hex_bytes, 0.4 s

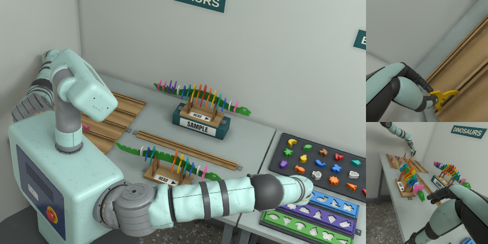R 291 1181 1043, -45 89 2, -29 -17 94, 81, tips 13 -10 103, 18 89 104, 3 90 105. L -388 1282 1727, 0 100 0, -38 0 -92, 1, tips 13 -29 104, 14 -48 104, 5 -37 61. Base. Camera 1354, 5 65 76, 100 -7 0

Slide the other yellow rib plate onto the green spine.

8008008008008008000008008008008008008008008008007FE80582D800800800FE77FA7B17F680983F7EF7FD8007EF800800800
